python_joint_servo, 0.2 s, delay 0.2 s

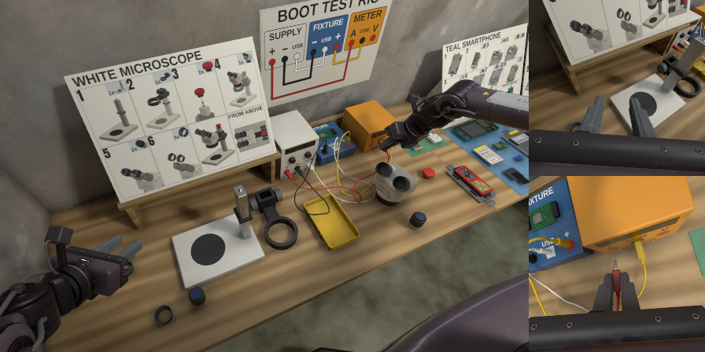R joints 102 62 -122 77 -44 11 -57, 619 -419 82, 42 15 -90, -17 -96 -23, 10. L joints 82 106 -85 120 -34 18 -103, 487 361 230, 66 -47 -59, -58 -82 0, 35. Torso joints 704. Base. Camera 129 204 762, 60 -24 -77, -38 -92 -1
right.servo_j([1.786, 1.082, -2.134, 1.346, -0.761, 0.192, -0.997])
right.gripper.move(0.010)
left.servo_j([1.433, 1.850, -1.481, 2.088, -0.599, 0.308, -1.791])
left.gripper.move(0.035)
torso.move(0.704)
base.move(0.000, 0.000, 0.000)

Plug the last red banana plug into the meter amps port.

right.servo_j([1.625, 1.043, -2.112, 1.127, -0.567, 0.529, -1.135])
right.gripper.move(0.000)
left.servo_j([1.432, 1.849, -1.481, 2.087, -0.599, 0.308, -1.792])
